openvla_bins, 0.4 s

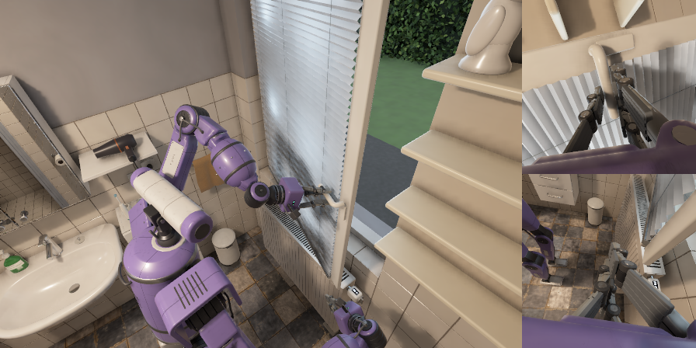R 284 531 1069, -28 8 96, 89 -36 29, 0. L 219 69 910, 94 1 35, -22 80 55, 17. Camera 2064, -11 -76 -64

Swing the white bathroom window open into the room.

128 128 128 128 128 128 1 74 139 124 131 140 138 0
